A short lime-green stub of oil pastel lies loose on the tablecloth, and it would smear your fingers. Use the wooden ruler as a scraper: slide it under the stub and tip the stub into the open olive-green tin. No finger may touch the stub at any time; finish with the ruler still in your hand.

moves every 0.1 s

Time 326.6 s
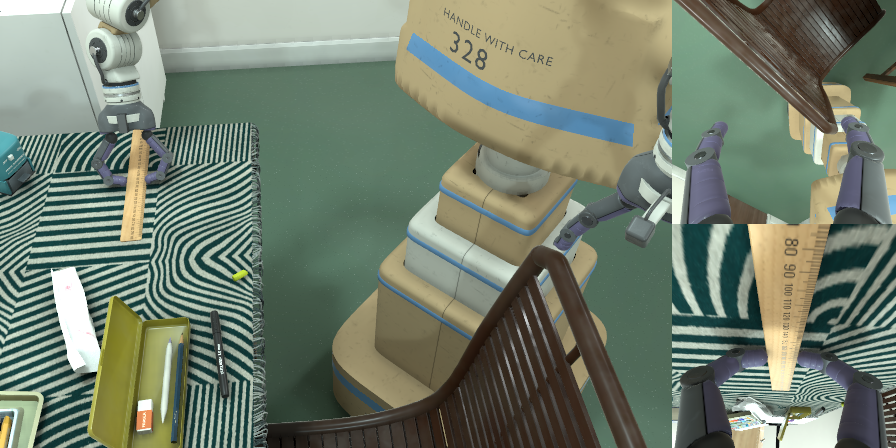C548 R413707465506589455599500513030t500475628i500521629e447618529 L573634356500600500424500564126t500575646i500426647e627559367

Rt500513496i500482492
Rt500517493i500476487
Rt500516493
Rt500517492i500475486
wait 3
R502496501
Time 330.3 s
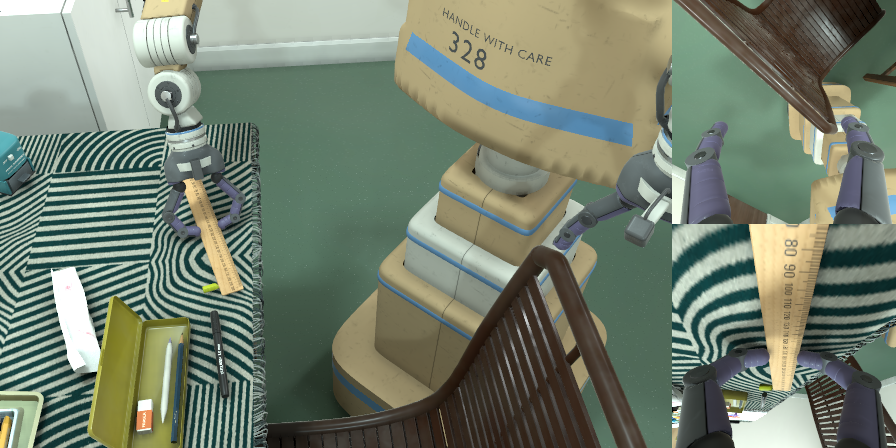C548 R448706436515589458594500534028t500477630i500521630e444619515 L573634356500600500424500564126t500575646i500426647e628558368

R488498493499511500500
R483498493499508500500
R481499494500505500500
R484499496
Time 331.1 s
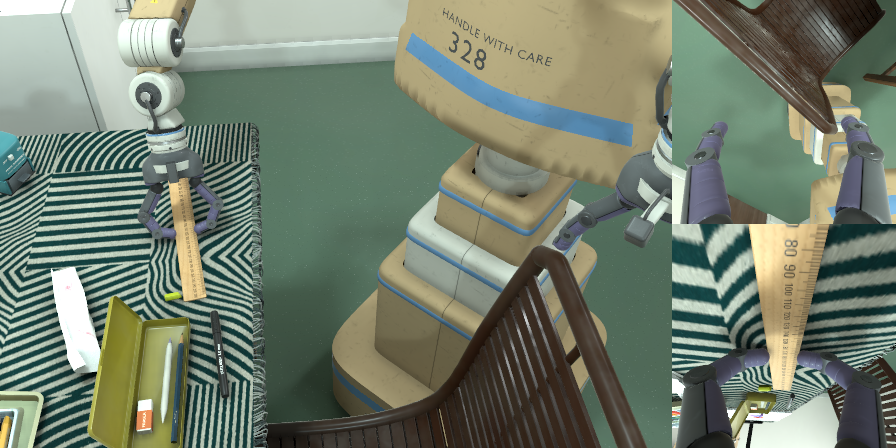C548 R439706435510589456597500523028t500477630i500521630e444619514 L573634356500600500424500564126t500575646i500426647e628558368

R504498524500506500500
R497499523500508500500
R489499517500508500500
R487499509500506500500
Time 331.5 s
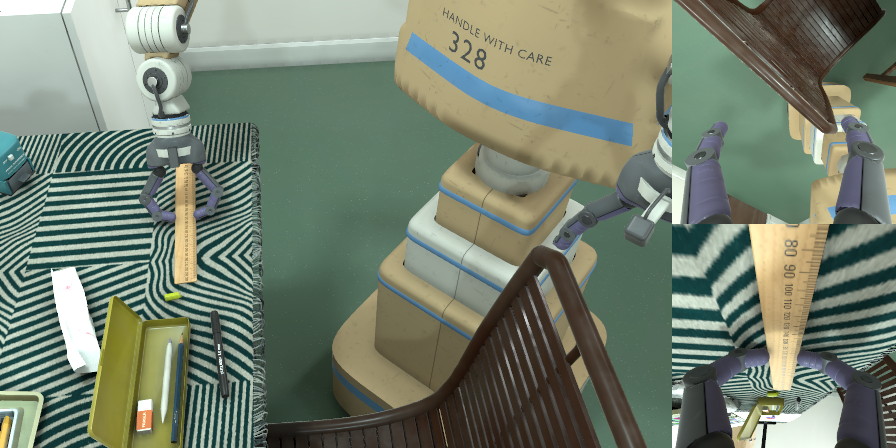C548 R437706443506589455599500514028t500477630i500521630e445619523 L573634356500600500424500564126t500575646i500426647e628558367

R489498502500504500500
hold
R499498500
hold
hold
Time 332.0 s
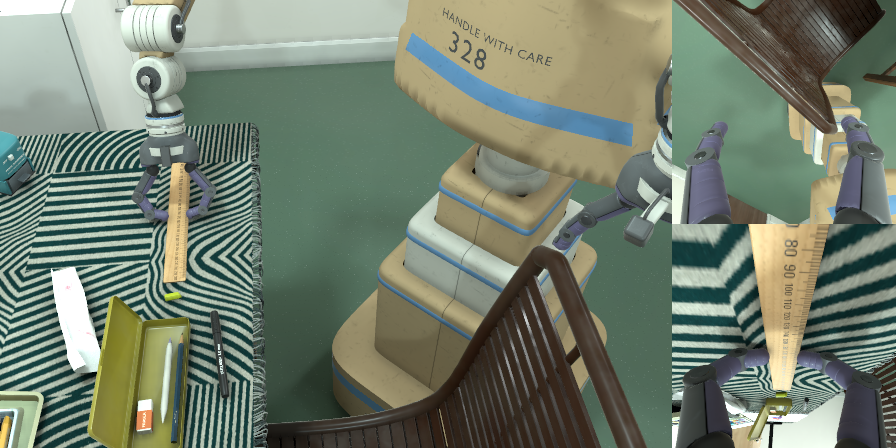C548 R434706443505589455599500511028t500477630i500521630e446619523 L573634356500600500424500564126t500575646i500426647e628558367

R501499496501500500500
R501498492
R502498487502500500500e496497481
R503498486503500501500
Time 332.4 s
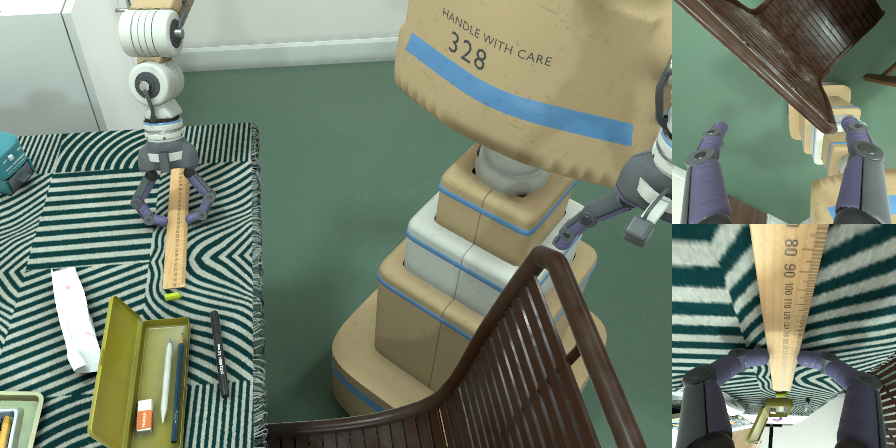C548 R434706440505590457599500511028t500477630i500521630e445619519 L573634356500600500424500564126t500575646i500426647e628558368

R502498485503500501500
R503499485503500500500
R504498483502501500500
R505498483502502501500
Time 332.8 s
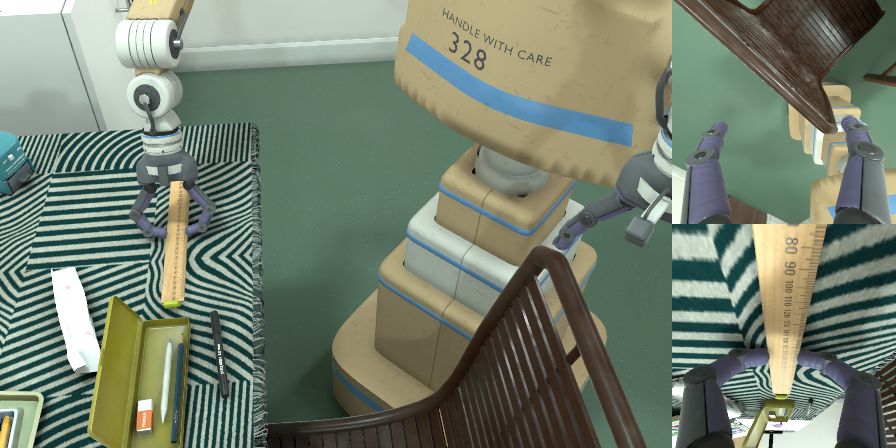C548 R435706433504592460600500510028t500477630i500521630e444618511 L573634356500600500424500564126t500575646i500426647e628558368

R504498485502501501500
R502498489503500501500
R501498495
hold
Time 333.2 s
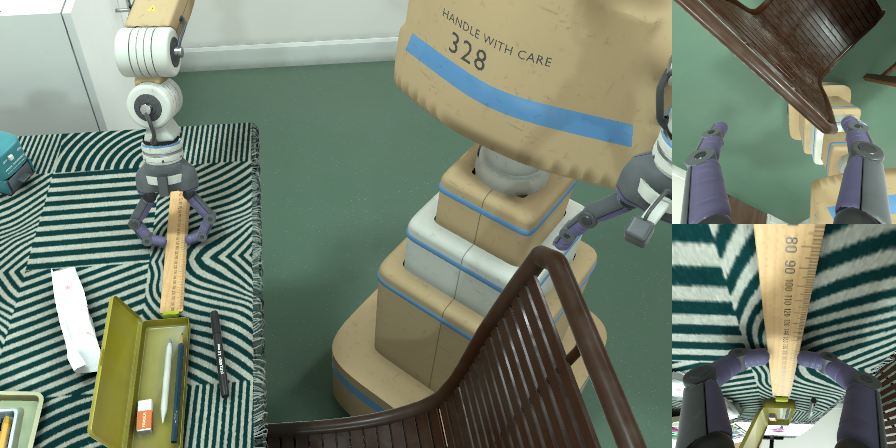C548 R436706429503593463600500509028t500477630i500521630e444618505 L573634356500600500424500564126t500575646i500426647e628558368

hold
Rt500508495i500489496
hold
hold
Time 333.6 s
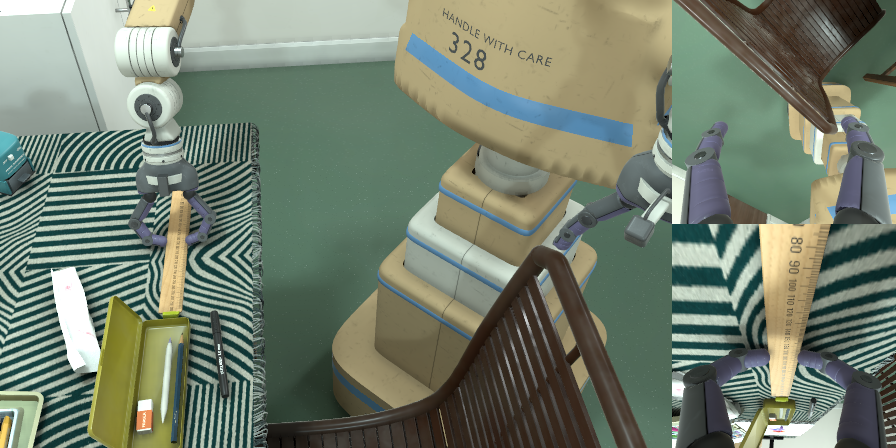C548 R436706429503593463600500509028t500478629i500522631e444618505 L573634356500600500424500564126t500575646i500426647e628558368

R500499501
hold
hold
hold
R502495500503500500500
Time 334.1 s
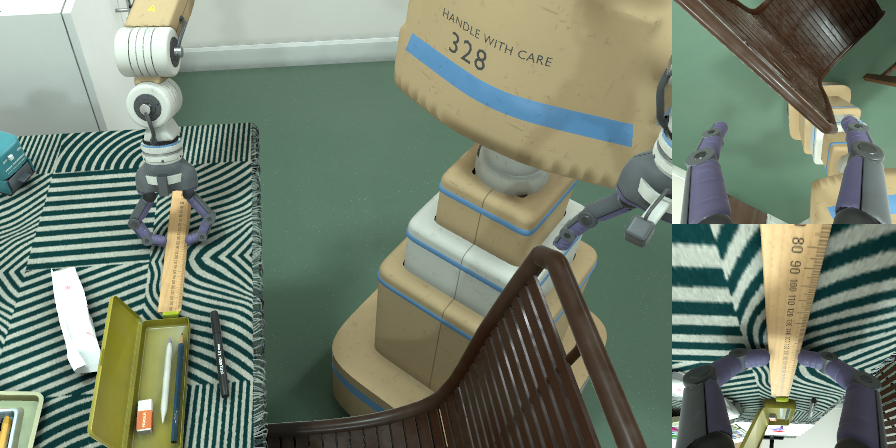C548 R436706429503593463600500509028t500478629i500522631e444618505 L573634356500600500424500564126t500575646i500426647e628558368

R502491499508500500500
R503484496513500501500
R503479494517500501500i500486493
R504477492519500502500t500509496i500483491
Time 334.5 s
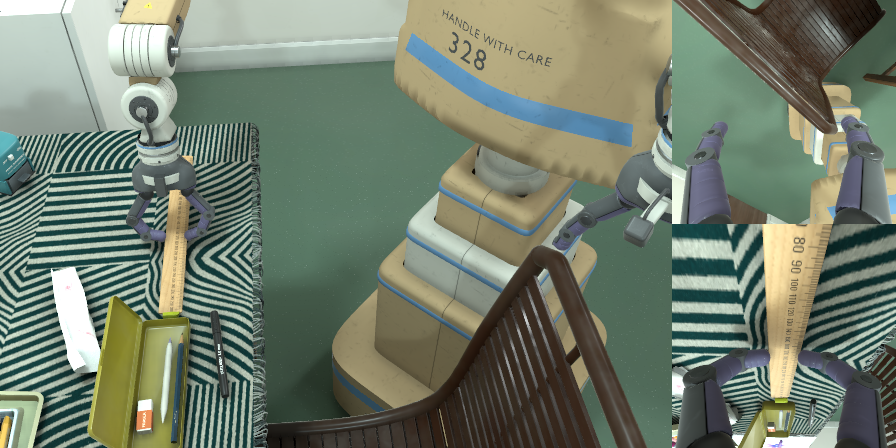C548 R436701429503597478600499509028t500478629i500522631e445613494 L573634356500600500424500564126t500575646i500426647e628558368

R505477491520500502500t500508497i500486493e519478439
R505479491520500502500t500509496i500483491e527477435
R503480491518500502500t500511494i500481489e532483437
R502485492512500501500t500513493i500479487e529490453
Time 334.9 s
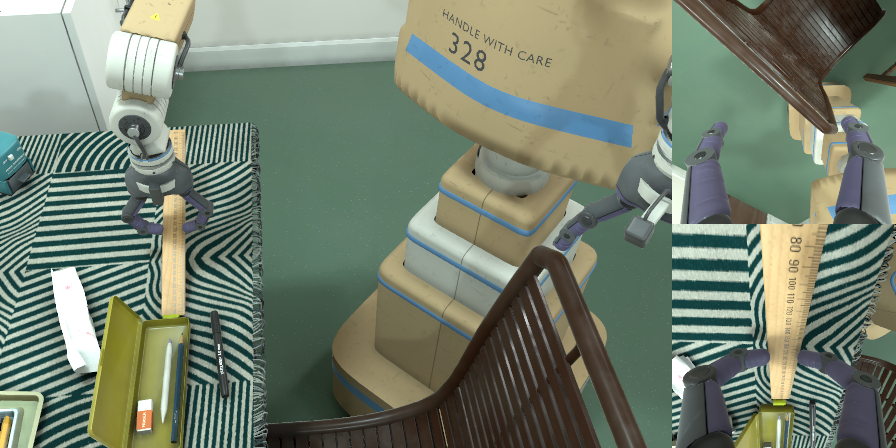C548 R437693425500600505600499509028t500478629i500522631e454605470 L573634356500600500424500564126t500575646i500426647e628558368

R501491494506500501500i500480488e520496470
R498496495503500501500t500509496i500485492e515501479
R497498496t500507497i500487494e512504484
R497499496
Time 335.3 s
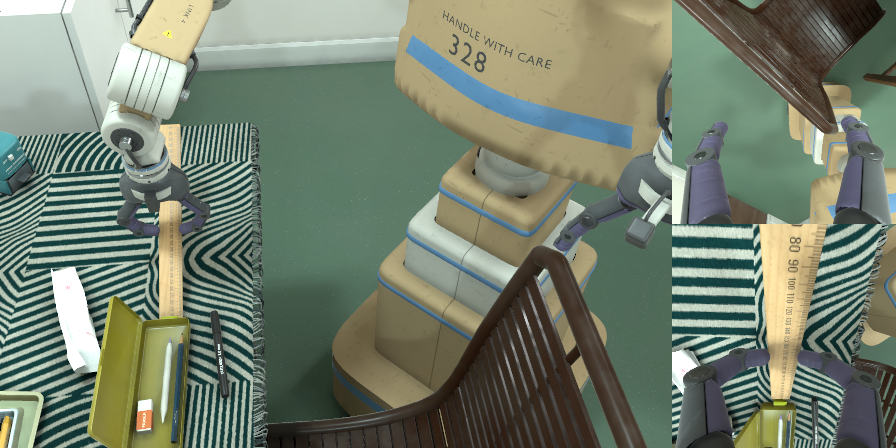C548 R437692423500599511600499509028t500477630i500522631e460604461 L573635356500600500424500564126t500575646i500426647e628559368

R497497495
R498501497
R497499496
R497498497
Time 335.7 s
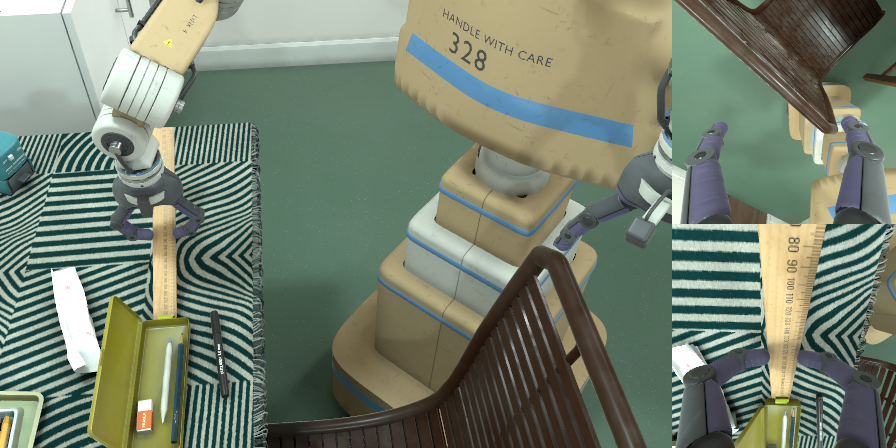C548 R435691420500599511600499509028t500477630i500521631e463605457 L573634356500600500424500564126t500575646i500426647e628558368

R499499499499500500500
R500503503497500500500
R500507506494500500500
R500511508489500499500
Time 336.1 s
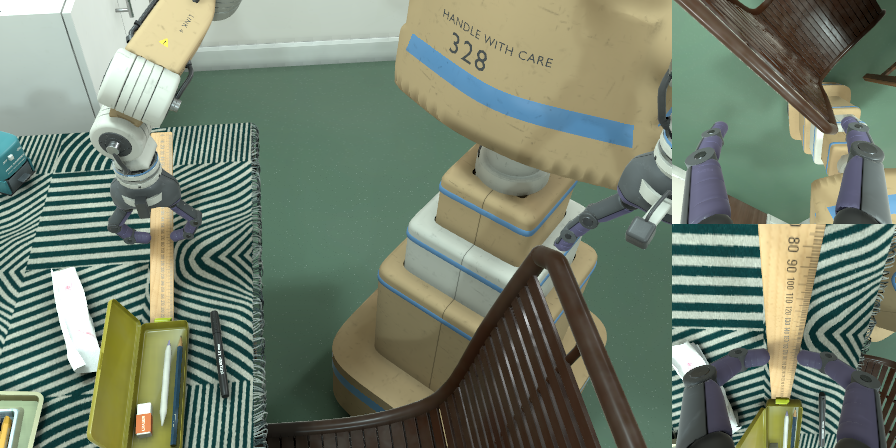C548 R434693420500600507600499509028t500477630i500521631e460606461 L573634356500600500424500564126t500575646i500426647e628558368

R501515508484500499500
R501517508482500499500t500508496i500486493
R500517507481500498500t500510495i500484491
R500516507481500498500t500512494i500481489
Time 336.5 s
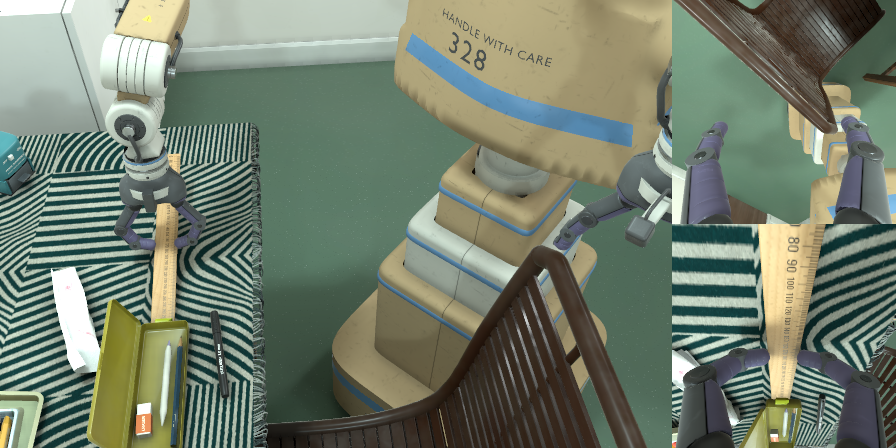C548 R434700422502599484600500509028t500477630i500521631e448610482 L573634356500600500424500564126t500575646i500426647e628559368

R500514508482500499500t500514493i500479487
R501508507486500499500t500515491i500477485 L501499501
R501500505490500499500t500517490i500475483
R501491503494500499500t500515491i500477485
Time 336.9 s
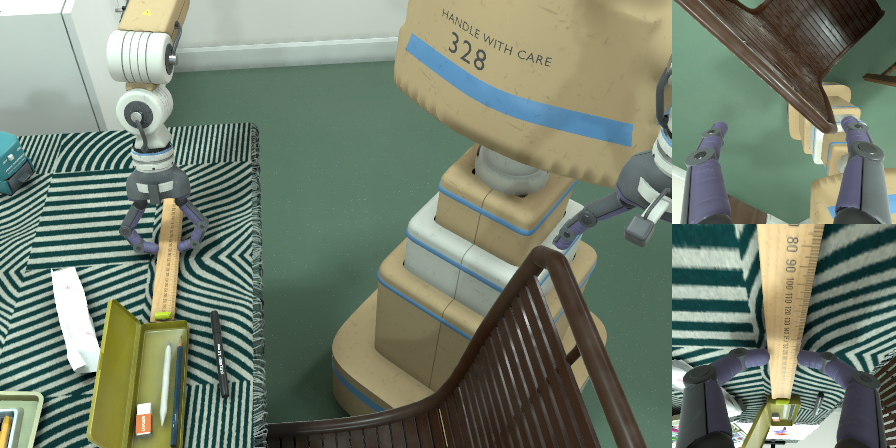C548 R434704424503594466600500509028t500477630i500521631e444615498 L573634356500600500424500564126t500575646i500426647e628559368

R501486502t500512494i500482490
R501488500t500508496i500487494
Rt500507496i500488494
hold
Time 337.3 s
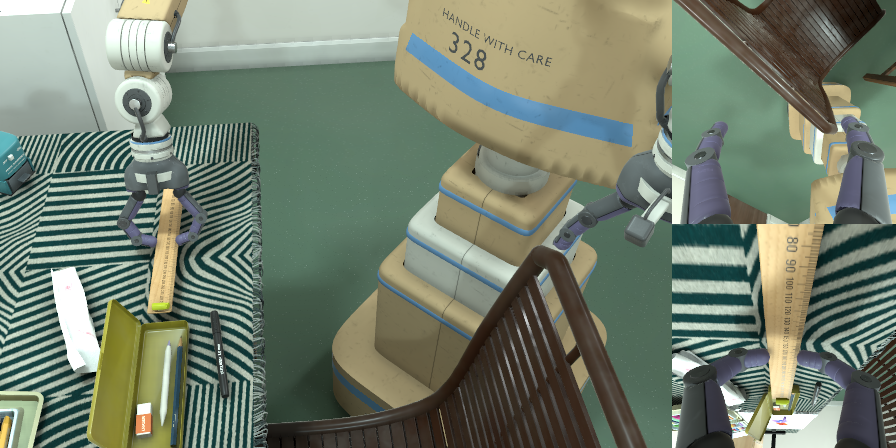C548 R434700424503593462600500509028t500477630i500521631e444613500 L573634356500600500424500564126t500575646i500426647e628558368

hold
R501498498
R501498494
R500497489501501500500
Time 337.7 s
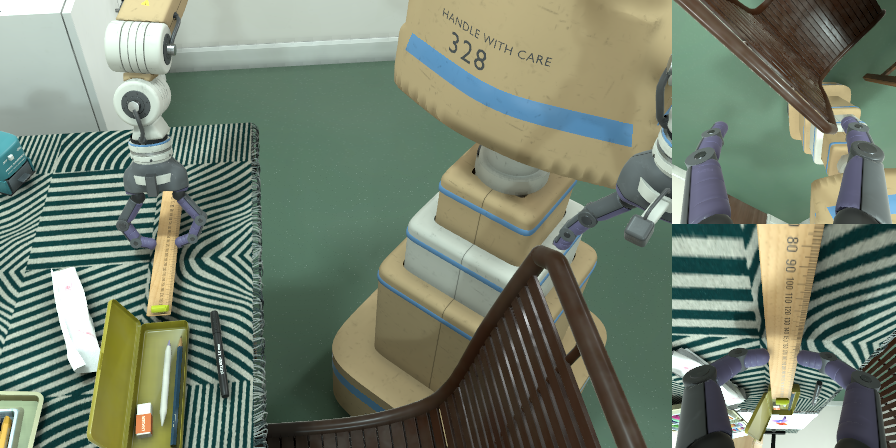C548 R434700423504593463600500509028t500477630i500521631e444613499 L573634356500600500424500564126t500575646i500426647e628558368

R500497485502501500500
R500495483503501501500
R501493485505501501500
R502490488508501501500
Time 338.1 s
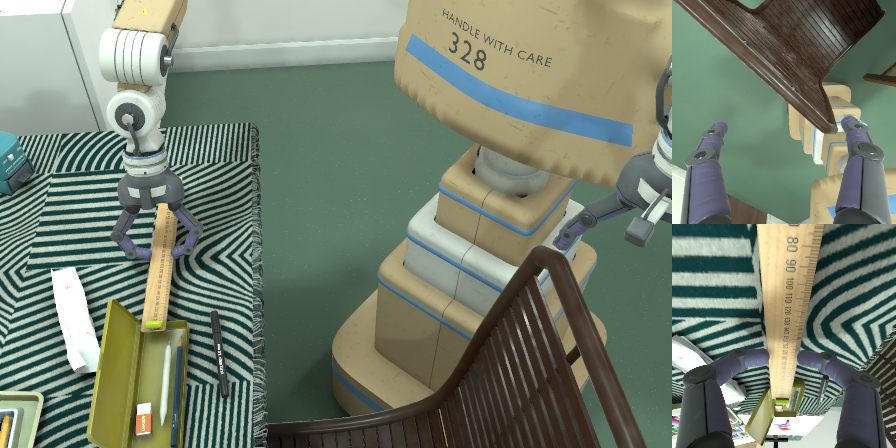C548 R434699416503595468600500508028t500477630i500521631e445612490 L573634356500600500424500564126t500575646i500426647e628558368

R502488491510500501500
R501486492512500501500t500508496i500487493
R501485492513500502500i500488493
R502486494513500502500i500487493
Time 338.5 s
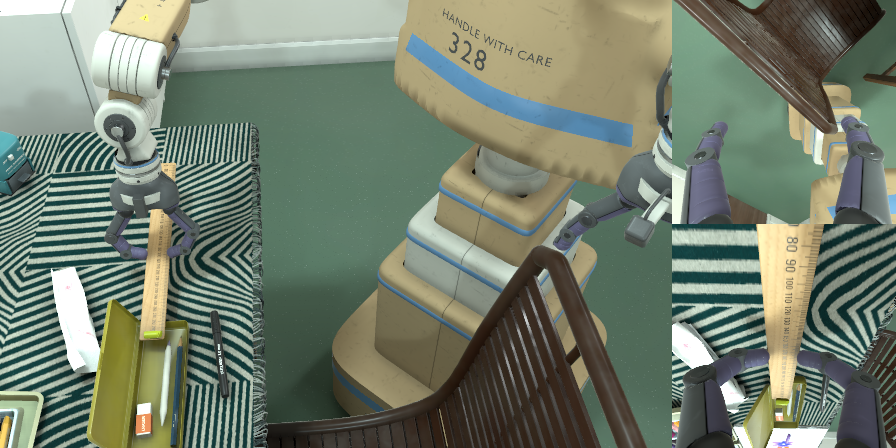C548 R434694413501599484600500508028t500477630i500521630e451608475 L573634356500600500424500564126t500575646i500426647e628558368

R502488495512500501500
R501490498510500501500i500488494
R502490497508500501500
R502492498506500501500
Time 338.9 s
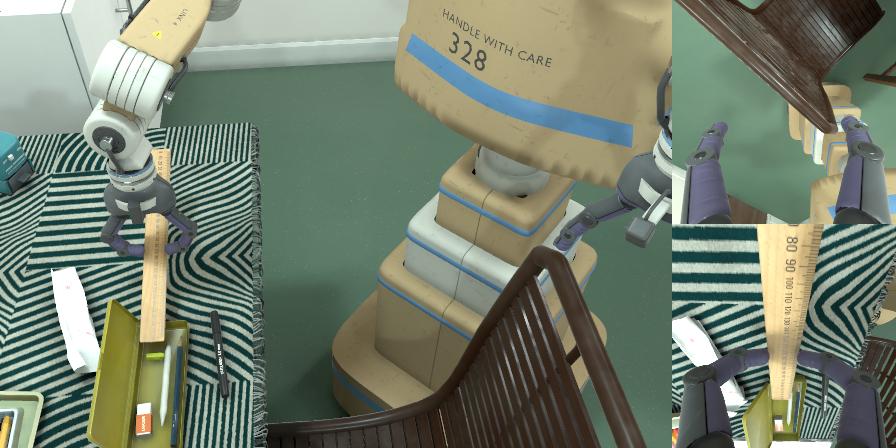C548 R434690411500600498600500508028t500477630i500521630e461606460 L573634356500600500424500564126t500575646i500426647e628558368

R502495499
hold
R501498503501500500500
hold
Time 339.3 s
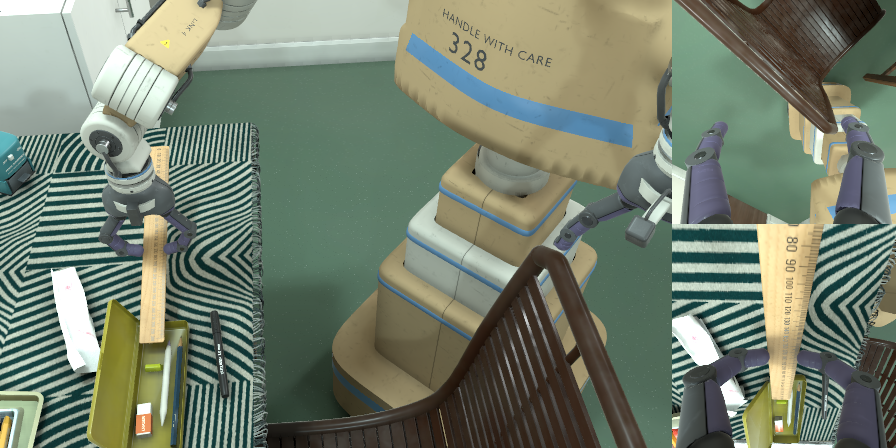C548 R434689411500600500600500508028t500477630i500521630e465607455 L573634356500600500424500564126t500575646i500426647e628558368

hold
R502500506498500500500
R501499509495500500500
R500498515490500499500
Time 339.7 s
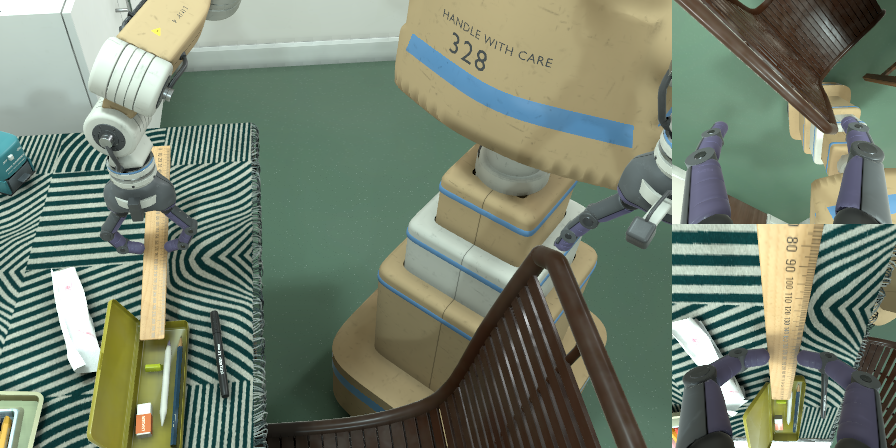C548 R434690413500600496600500508028t500477630i500521630e461606460 L573634356500600500424500564126t500575646i500426647e628558368

R500497520485500499500
R499499528483500499500i500487493e463502575
R499502532484500498500t500510495i500484491
R500503527488500498500t500512494i500482490
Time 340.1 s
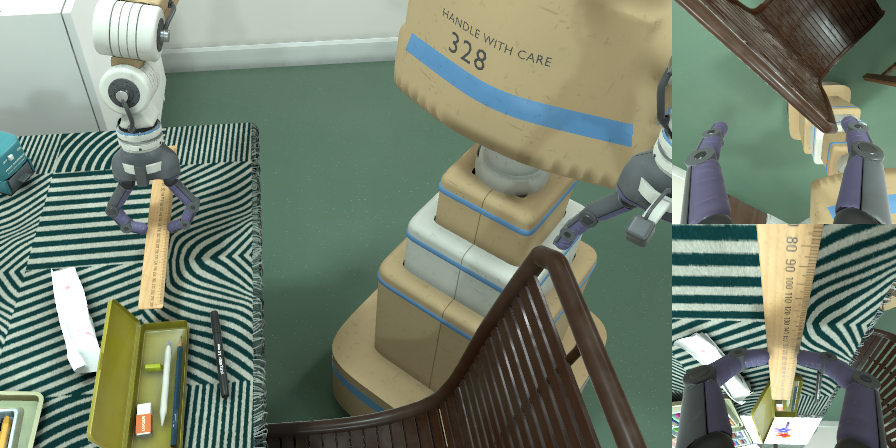C548 R433690423501597474600501507028t500477630i500521630e446606489 L573634356500600500424500564126t500575646i500426647e628558368

R500502518492500499500t500511494i500483490
R501501509t500508496i500488494
hold
R502499501500500499500
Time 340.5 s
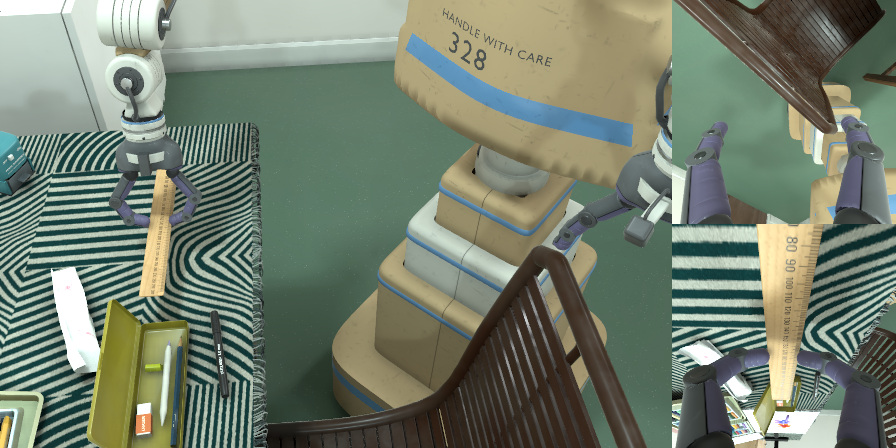C548 R433691426502595469600500507028t500477630i500521630e444608498 L573634356500600500424500564126t500575646i500426647e628558368

hold
hold
R501498500
hold
hold
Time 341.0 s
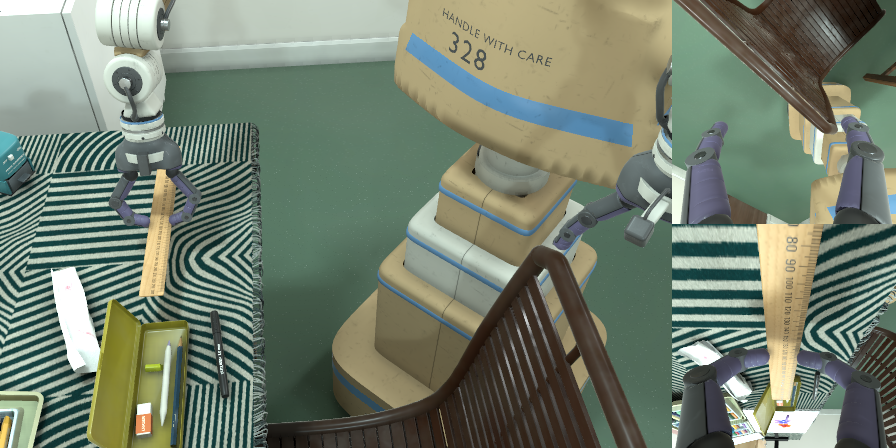C548 R433691426503595469600500507028t500477630i500521630e444608498 L573634356500600500424500564126t500575646i500426647e628558368

hold
hold
hold
hold
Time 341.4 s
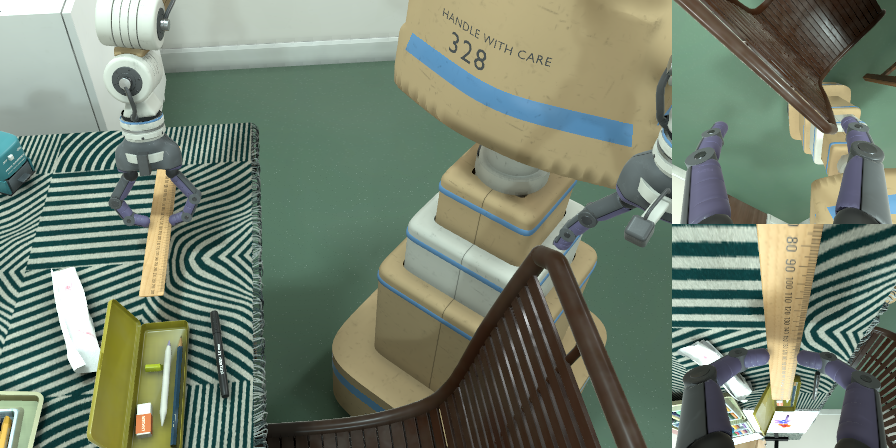C548 R433691426503595469600500507028t500477630i500521630e444608498 L573634356500600500424500564126t500575646i500426647e628558368

hold
hold
hold
hold
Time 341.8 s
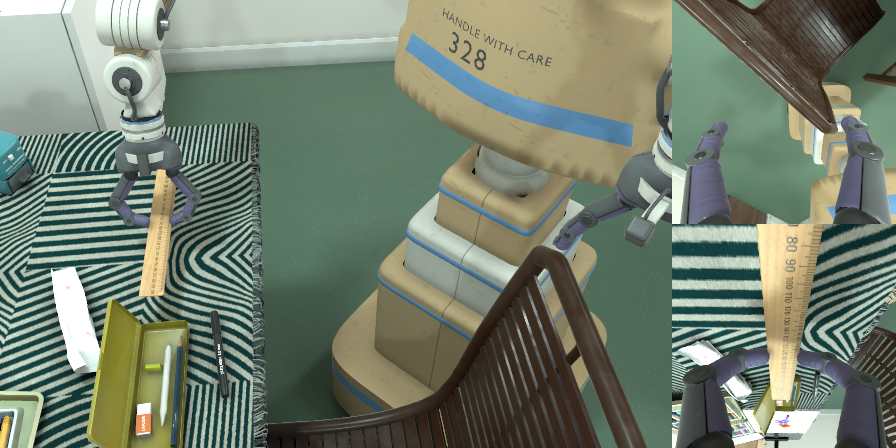C548 R433691426503595469600500507028t500477630i500521630e444608498 L573634356500600500424500564126t500575646i500426647e628558368

done
